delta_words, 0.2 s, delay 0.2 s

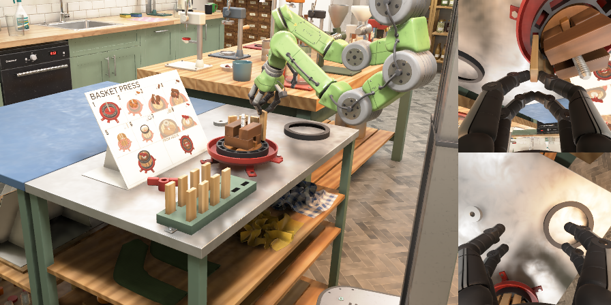R 202 437 1920, 1 98 19, 99 1 -10, 89, tips 19 -52 147, 18 53 147, -18 53 147, -18 -52 147. L 116 458 1636, -21 89 40, -88 1 -47, 6, tips 18 10 146, 18 -12 147, -18 -4 146, -18 6 145. Base. Camera 630, 1 36 93, 100 -2 0

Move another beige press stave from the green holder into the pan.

R right 0t500500500i500500500m500500500r500500500 L left 1 down 13 near 1 ccw 1 tipright 1 close 6t500483491i500526487m500522487r500479488 B500500500
